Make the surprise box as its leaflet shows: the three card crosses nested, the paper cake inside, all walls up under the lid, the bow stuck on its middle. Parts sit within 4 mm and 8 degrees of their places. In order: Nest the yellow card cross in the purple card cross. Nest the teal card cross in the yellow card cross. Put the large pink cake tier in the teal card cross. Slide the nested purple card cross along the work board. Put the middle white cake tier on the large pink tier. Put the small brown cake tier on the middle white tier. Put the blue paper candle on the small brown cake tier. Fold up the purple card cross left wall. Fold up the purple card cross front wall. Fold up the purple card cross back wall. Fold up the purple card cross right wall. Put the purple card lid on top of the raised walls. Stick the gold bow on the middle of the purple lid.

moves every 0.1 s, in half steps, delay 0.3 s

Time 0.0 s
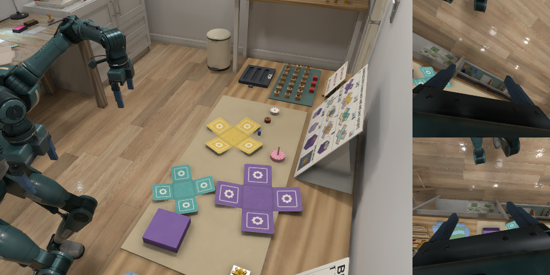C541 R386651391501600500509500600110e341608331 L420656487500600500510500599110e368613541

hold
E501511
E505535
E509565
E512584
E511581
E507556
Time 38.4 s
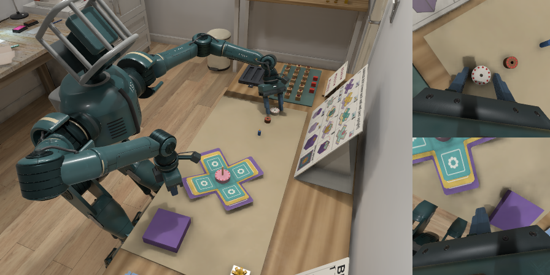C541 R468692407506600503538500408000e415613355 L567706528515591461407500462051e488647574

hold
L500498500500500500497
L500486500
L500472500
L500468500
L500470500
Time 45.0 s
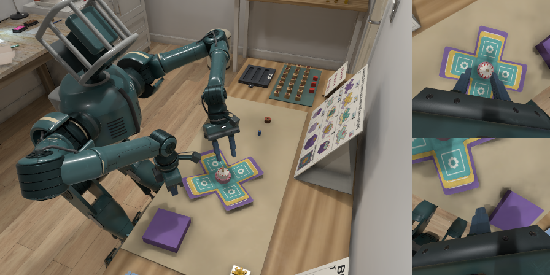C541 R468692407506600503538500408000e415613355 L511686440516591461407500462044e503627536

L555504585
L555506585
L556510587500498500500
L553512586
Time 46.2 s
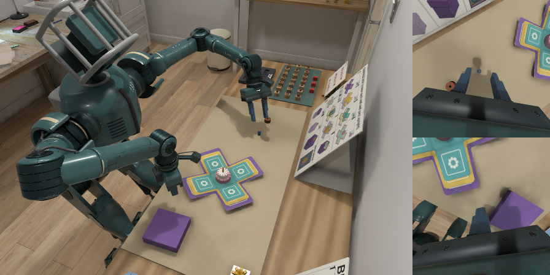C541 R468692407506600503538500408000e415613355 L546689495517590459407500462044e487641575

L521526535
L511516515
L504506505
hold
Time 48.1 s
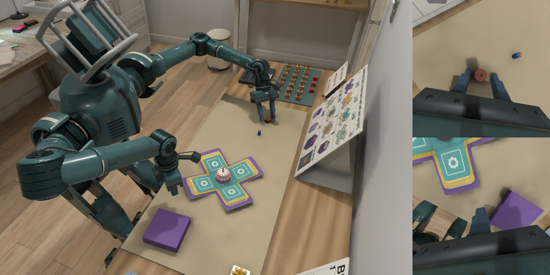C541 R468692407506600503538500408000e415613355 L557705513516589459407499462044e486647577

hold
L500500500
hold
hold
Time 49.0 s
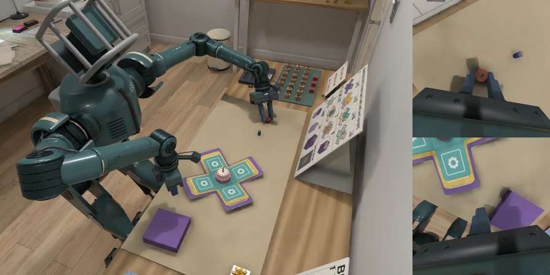C541 R468692407506600503538500408000e415613355 L557706513517589458407500462026e485647577

L500478500
hold
L500498500
hold
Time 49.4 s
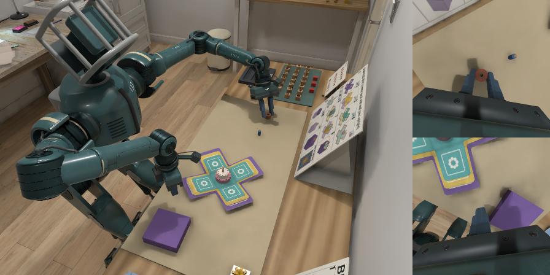C541 R468692407506600503538500408000e415613355 L557699513517589458407500462026e485645577

hold
L491488484
L480474467
L467468447
L455472430
L449476420
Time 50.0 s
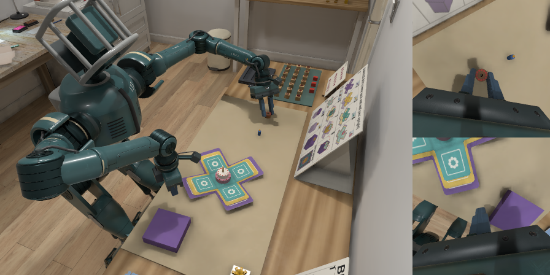C541 R468692407506600503538500408000e415613355 L556698512516589459407499462026e485644577

L448478418
L447482416
L447484414e521478472
L446484412e524472464
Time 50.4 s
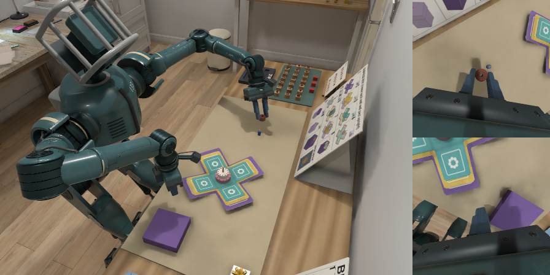C541 R468692407506600503538500408000e415613355 L547692498517590459407500462026e487642575

L445486415
L445488415
L447490414
L447492414
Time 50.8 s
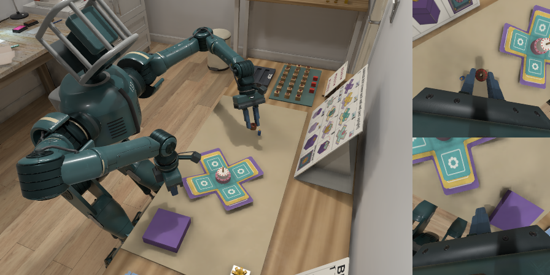C541 R468692407506600502538500408000e415613355 L535688479517590459407500462026e492637569

L444494413e526472433
L444494413e524470427
L445496415499500498500e521476422
L448502418e518482419
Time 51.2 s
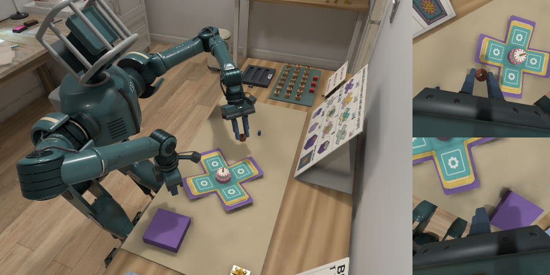C541 R468692407506600502538500408000e415613355 L524686461517590459407500462026e498633557

L453508424e513486423
L463514444498500501500
L476516464
L489510483
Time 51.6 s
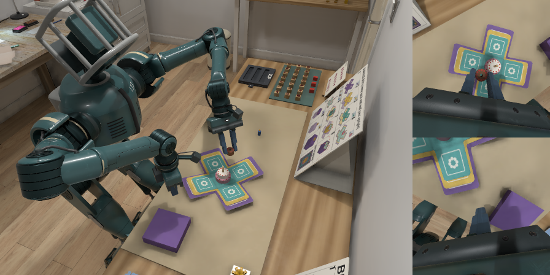C541 R468692407506600502538500408000e415613355 L512686442517590459408500462026e503627539

L498504494
hold
hold
L500500500
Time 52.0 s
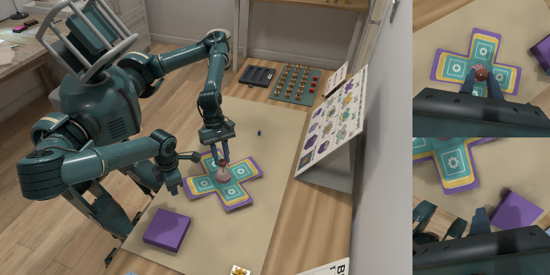C541 R468692407506600503538500408000e415613355 L506688433517589458408500462026e504627530

hold
L500502500
L503504501
L505506502
L504508500
L500510500
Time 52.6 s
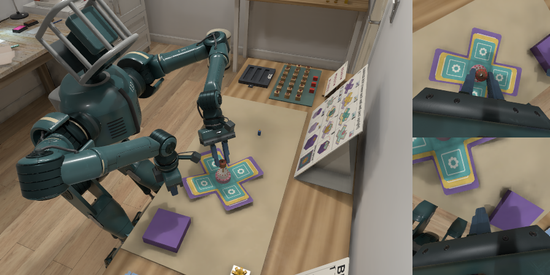C541 R468692407506600503538500408000e415613355 L506689433517589458408500462026e504627530

L498512501
L500508500
L500504500
hold
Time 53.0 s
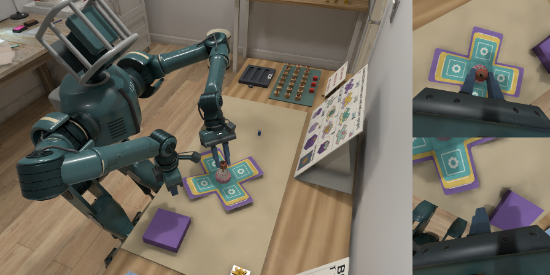C541 R468692407506600503538500408000e415613355 L506691433517589458408500462026e504628530

L500500500
hold
L500506500
L498518501
L498524501
L500522500
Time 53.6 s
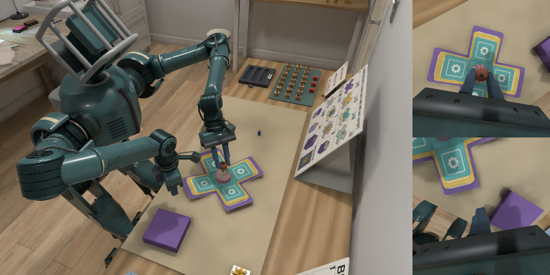C541 R468692407506600503538500408000e415613355 L506691433517589458408500462026e505629530

L499514498
L500508500
L500504500500500500513
hold
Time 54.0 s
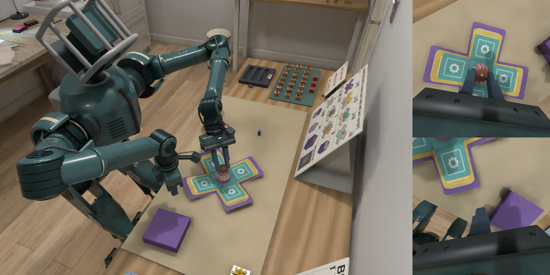C541 R468692407506600503538500408000e415613355 L506696433517589458408500462026e505631530

hold
hold
hold
hold
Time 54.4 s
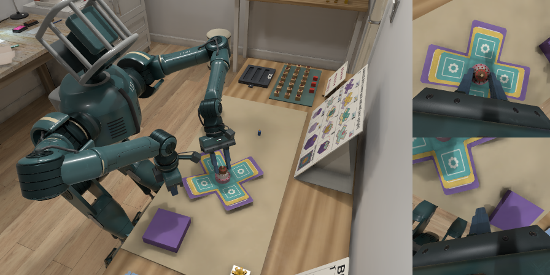C541 R468692407506600503538500408000e415613355 L506697433517589458408500462039e505631529

L500474500
L504450505500500500490
L521440528e488474538
L538446555499500498500e484482565
L551462576497500499500e482500586
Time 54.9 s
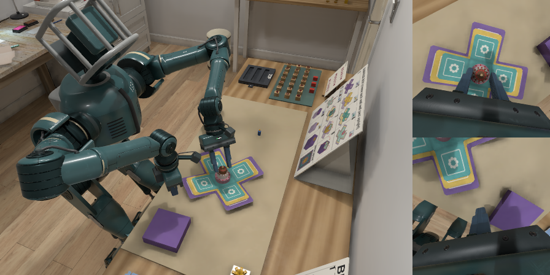C541 R468692407506600503538500408000e415613355 L506693433517589458407500462038e505631529

L555482585e481516588
L559496590498500501500e476524588
L560504592e473528581
L560512592499500498500e472532573
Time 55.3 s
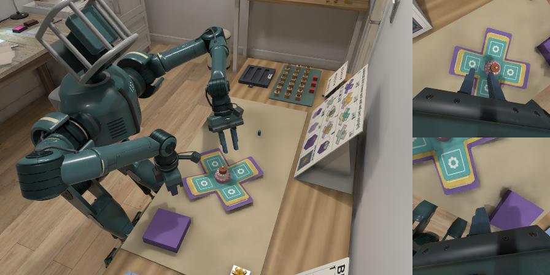C541 R468692407506600503538500408000e415613355 L515683446517589457408500462029e502627542

L559516590499500498500e470530567
L561518587497500499500e468526559
L558522586
L555530583
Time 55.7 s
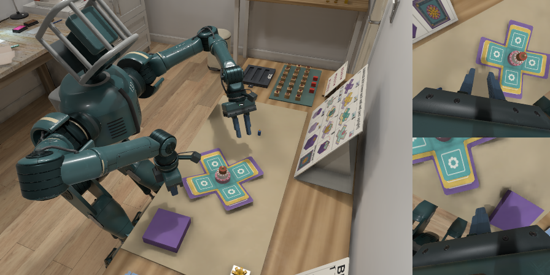C541 R468692407506600503538500408000e415613355 L528684466518588456407500462029e496634560

L552534578499500498500
L539534557
L524532537
L511520517
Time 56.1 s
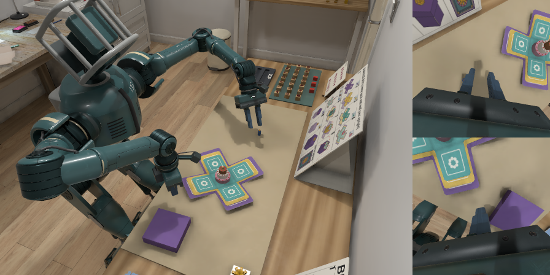C541 R468692407506600503538500408000e415613355 L541690484518587455407500462029e490640571

hold
hold
hold
L500516500
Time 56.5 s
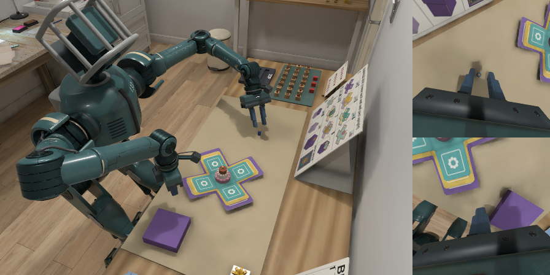C541 R468692407506600503538500408000e415613355 L545695491519587454407500462029e487643575

L500532500
L501538502
L501538502
L500532500
L500522500
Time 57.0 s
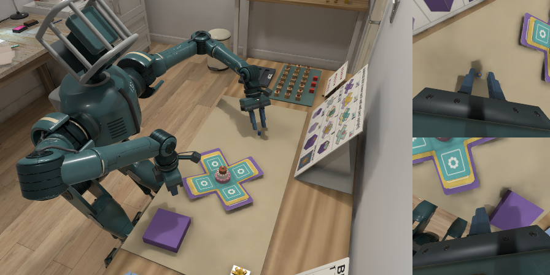C541 R468692407506600503538500408000e415613355 L545700491519587454407500462029e488644575

L500510500
hold
hold
L500500500500500500480
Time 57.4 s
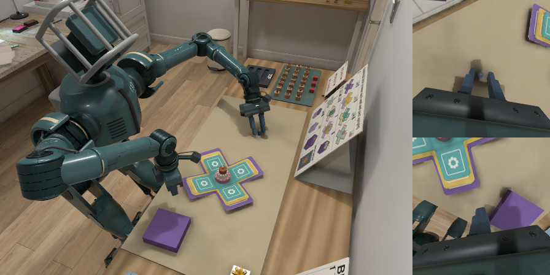C541 R468692407506600503538500408000e415613355 L545706491519587454407500462029e488646574

hold
hold
hold
hold
hold
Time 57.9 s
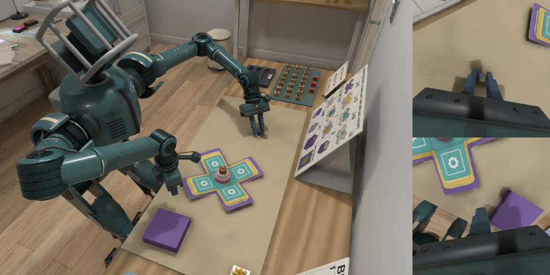C541 R468692407506600503538500408000e415613355 L545706491519587454407500462017e488646574

L500498500500500500496
L500486500
L500472500
L502466499
L502470499e498486501
L500484500
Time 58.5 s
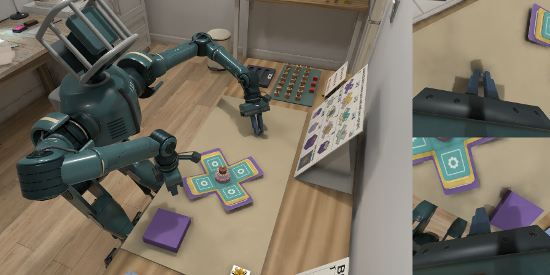C541 R468692407506600503538500408000e415613355 L545705491519587454407500462012e488646574

hold
hold
hold
hold
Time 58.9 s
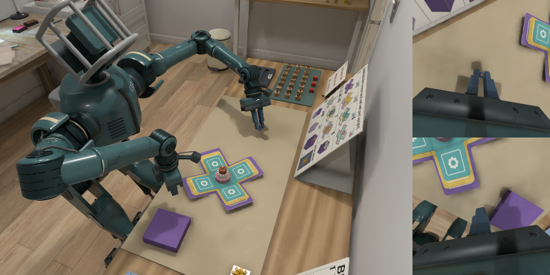C541 R468692407506600503538500408000e415613355 L545699491519587454407500462012e488644575

hold
hold
L501500502
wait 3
L492486486500504500500
L481472469503510501500
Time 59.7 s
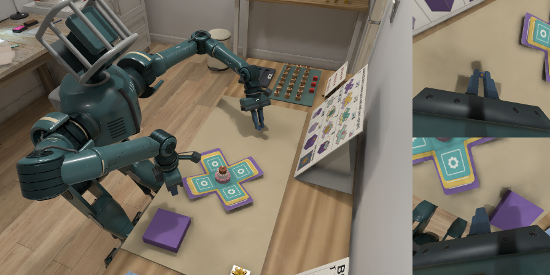C541 R468692407506600503538500408000e415613355 L546699492519587454407500462012e488644575

L465464447503520501500
L454466431503526501500
L447472420503530501500
L446476418503532501500e531476450
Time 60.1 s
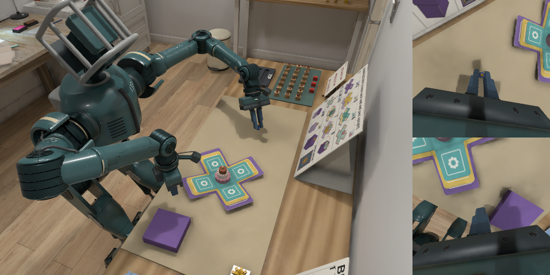C541 R468692407506600503538500408000e415613355 L543695487516587454406500467012e489643573

L444480419503532501500
L444482419501532502500
L444486417501532502500
L444488417498532501500
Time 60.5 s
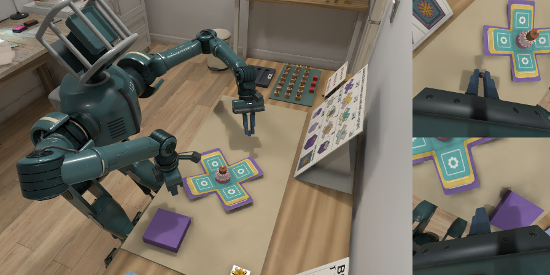C541 R468692407506600502538500408000e415613355 L531689470505589454401500490012e494639565

L444490417496532502500
L446492418496530502500e522492432
L448500422496530502500e519494431
L451504430496528500500
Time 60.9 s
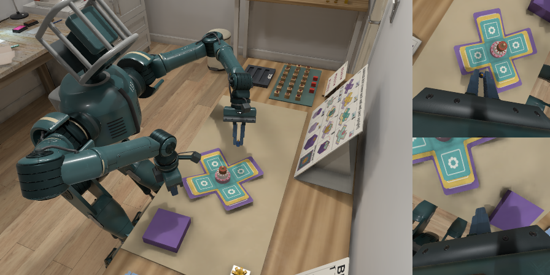C541 R468692407506600502538500408000e415613355 L519686453493589454401499514012e501636552

L462512446496520500500
L476518464496514500500
L489514483
hold
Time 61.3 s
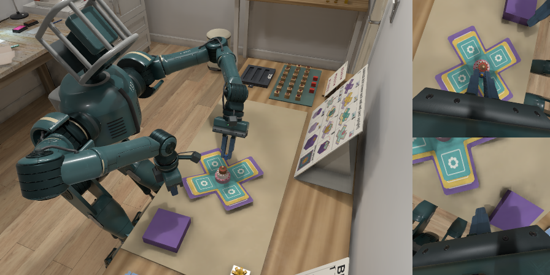C541 R468692407506600502538500408000e415613355 L508686436482587455406499535012e505635537

hold
hold
L502502499
L504504498
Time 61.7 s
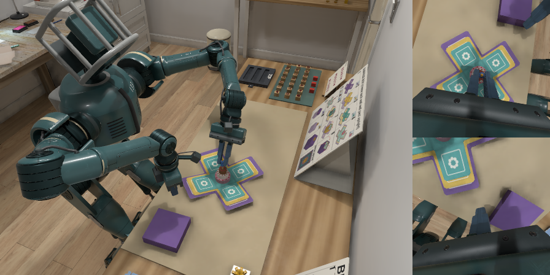C541 R468692407506600503538500408000e415613355 L505688433481587454408500539012e506637533

L502508499
L501510502
L501512502
L500512500
L500508500
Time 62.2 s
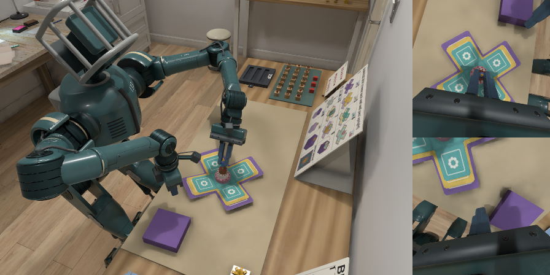C541 R468692407506600503538500408000e415613355 L506689433481587454408500539012e506638533

hold
hold
R501508517
R503518533 L500500500
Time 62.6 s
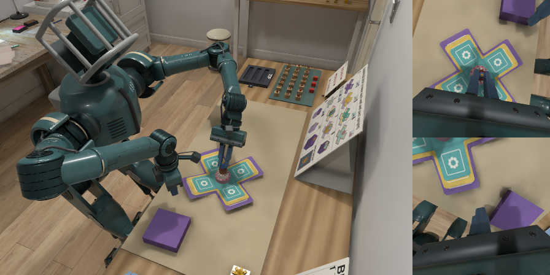C541 R468692407506600503538500408000e415613355 L506691433481587454408500539012e506639533

R505528548
R503536553500502500500
R503536542
R502530525
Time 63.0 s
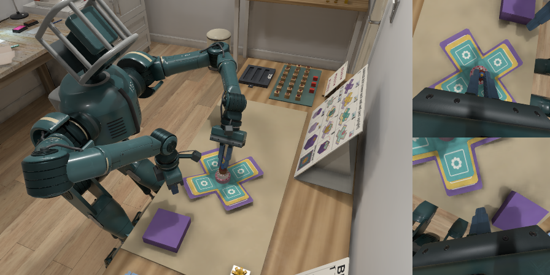C541 R468694411506600502538500408000e418613357 L506691433481587454408500539012e506639533

R500518511
hold
hold
hold
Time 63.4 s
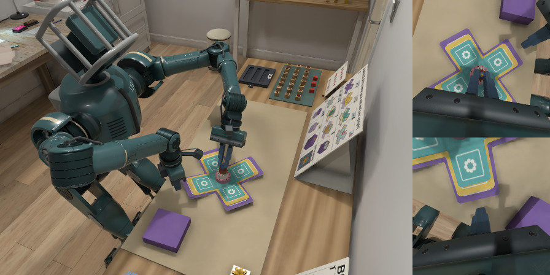C541 R469701419506600502538500407000e428614362 L506691433481587454408500539012e506639533

hold
R506512500499498498500 L500508500
R511524500 L500516500
R512524502500498500500 L500514500
R510516504
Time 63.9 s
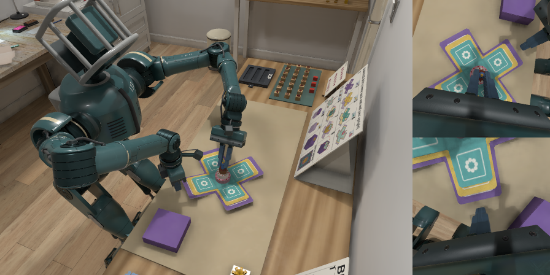C541 R469702420506600503538500407000e428614362 L506691433481587454408500539012e506639533

R512508504e510500509
R512504504e508496510
R508496503502500495500
R506488504506500489500
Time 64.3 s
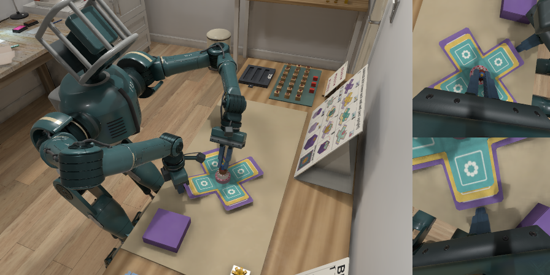C541 R471706420507600502539500408000e431616363 L506693433481586454408500539012e507640533

R510478504509500481500
R513474505510500476500
R518472506511496474500
R522472506514490470500
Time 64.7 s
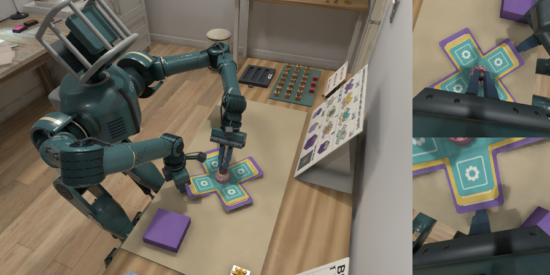C541 R473706421510599504539500408000e431615363 L506693433481586454408500539012e506640533

R527472508515486470500
R531474511515484470500
R536476513515482470500
R541480515516482471500
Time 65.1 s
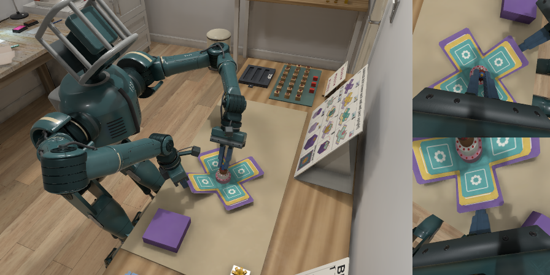C541 R476700422528595513542500409000e423615358 L506693433481586453408500538012e506640533

R541488515517482473500
R538494512519484473500
R535496511519484473500e490536480
R533500512520482474500
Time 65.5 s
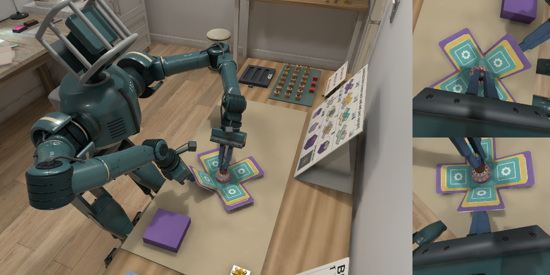C541 R483694425546584529553500415000e417619353 L506693433481586454408500538012e506640533

R531504513520482476500
R529506512519484479500
R525506509518486481500
R523508508516488482500
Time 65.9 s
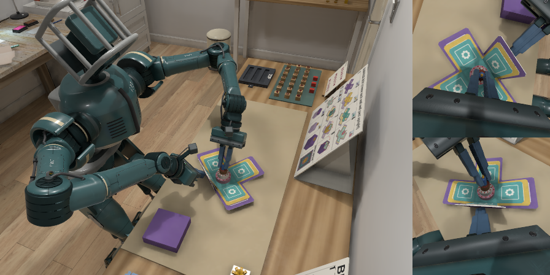C541 R491693428556569547564500423000e416627349 L506693433481586454408500538012e507639533

R518508506514492486500
R515508505511494489500
hold
R499502498
